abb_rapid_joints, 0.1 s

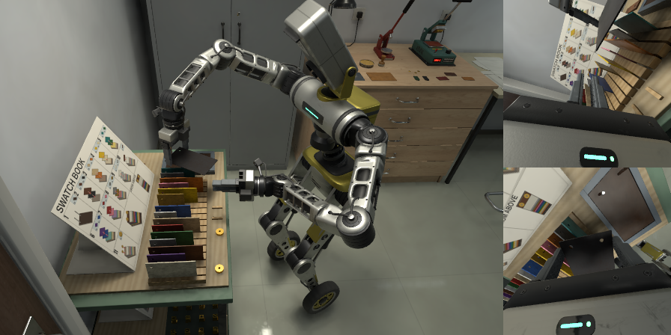R joints 116 20 -125 68 -57 78 -90, 549 -153 154, 0 0 -100, -80 -60 0, 89. L joints 73 45 -104 126 -31 -56 24, 488 43 146, 87 -49 -5, -13 -13 -98, 14. Torso joints 395. Base. Camera 801 786 915, -39 -65 -65, -88 47 5
T_ROB_R: MoveAbsJ [115.9,20.0,-125.0,68.0,-57.5,77.8,-89.8], vmax, fine, tool0;
T_ROB_R: g_MoveTo 89.0;
T_ROB_L: MoveAbsJ [73.3,45.3,-103.5,125.5,-30.7,-55.8,24.3], vmax, fine, tool0;
T_ROB_L: g_MoveTo 13.9;
Set_torso [394.6];
Set_base [0.0,0.0,0.0];

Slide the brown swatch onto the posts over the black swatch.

T_ROB_R: MoveAbsJ [117.8,25.9,-126.1,74.3,-59.2,76.6,-99.4], vmax, fine, tool0;
T_ROB_R: g_MoveTo 75.0;
T_ROB_L: MoveAbsJ [72.4,49.2,-100.1,125.7,-23.4,-54.3,32.7], vmax, fine, tool0;
